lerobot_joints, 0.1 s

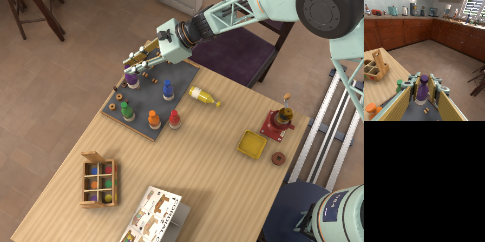R joints 15 51 95 95 44 43, 1045 -37 271, 62 55 -56, 66 -75 0, 24. Torso joints 176. Base. Camera 585 357 1276, 17 -28 -94, -86 -51 0
{"j1.pos": 15.5, "j2.pos": 50.6, "j3.pos": 94.9, "j4.pos": 95.0, "j5.pos": 44.4, "j6.pos": 42.9, "grip.pos": 14, "t1.pos": 175.7, "forward.pos": 0.0, "left.pos": 0.0, "turn_left.pos": 0.0}

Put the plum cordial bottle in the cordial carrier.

{"j1.pos": 13.0, "j2.pos": 52.2, "j3.pos": 90.3, "j4.pos": 90.0, "j5.pos": 46.7, "j6.pos": 46.4, "grip.pos": 0, "t1.pos": 175.7, "forward.pos": 0.0, "left.pos": -0.1, "turn_left.pos": 0.0}
